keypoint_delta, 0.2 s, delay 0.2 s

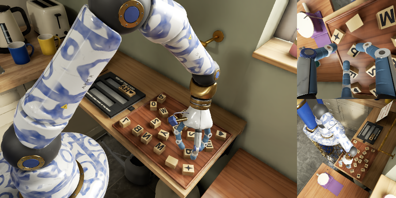R 163 546 400, -3 94 -33, 7 33 94, 48, tips 0 -32 146, 28 16 147, -28 16 147. Base. Camera 605, 3 65 76, 100 -4 0

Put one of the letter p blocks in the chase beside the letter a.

R499516499501501505499498496t500501500i499500500m501499500 B500500500
